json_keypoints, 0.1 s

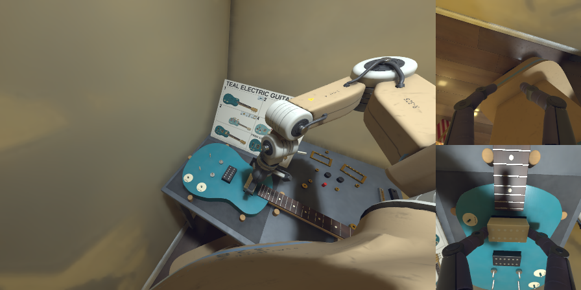R 293 -239 834, 10 7 -99, -64 77 -1, 64, tips 0 -41 146, 0 39 147. L 50 331 430, 0 0 -100, 84 -54 0, 40, tips 0 28 146, 0 -28 147. Base. Head -20 49. Camera 95 -26 1344, 62 -23 -75, -34 -94 0
{"right": {"points": [281.0, -246.9, 953.3, 319.4, -270.9, 834.5, 266.0, -206.2, 833.7], "thumb": [0.0, -41.3, 145.9], "index": [0.0, 39.2, 146.6]}, "left": {"points": [50.3, 331.1, 550.2, 75.5, 314.7, 430.2, 25.3, 347.1, 430.1], "thumb": [0.0, 28.4, 146.0], "index": [0.0, -27.9, 146.5]}, "base": [0.0, 0.0, 0.000], "head": [-0.351, 0.849]}

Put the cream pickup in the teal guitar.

{"right": {"points": [280.5, -247.5, 950.0, 314.3, -265.7, 831.2, 270.4, -212.5, 830.6], "thumb": [0.0, -22.8, 143.0], "index": [0.0, 12.3, 140.7]}, "left": {"points": [50.2, 330.8, 550.3, 75.6, 314.5, 430.4, 25.1, 346.9, 430.3], "index": [0.0, -28.3, 146.3]}}
